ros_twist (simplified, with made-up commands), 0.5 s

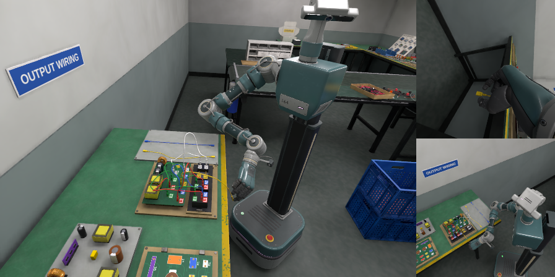R 436 53 751, 50 -25 -83, 53 84 6, 10, tips 15 29 124, 16 64 126, 6 43 75, -10 40 66, -21 39 60. Base. Camera 942 457 1425, -55 -64 -54, -78 62 5

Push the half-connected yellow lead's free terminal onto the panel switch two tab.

twist: {linear: {x: 0.011, y: -0.006, z: -0.015}, angular: {x: 0.00, y: 0.02, z: -0.02}}
gripper: {position: 0.006}
thumb: {thumb_x: 0.000, thumb_y: 0.008, thumb_z: 0.000}
index: {index_x: 0.000, index_y: -0.010, index_z: 0.000}
middle: {middle_x: 0.000, middle_y: 0.000, middle_z: 0.000}
ring: {ring_x: 0.000, ring_y: 0.000, ring_z: 0.000}
little: {little_x: 0.000, little_y: 0.000, little_z: 0.000}
cmd_vel: {linear: {x: 0.000, y: 0.000}, angular: {z: 0.000}}
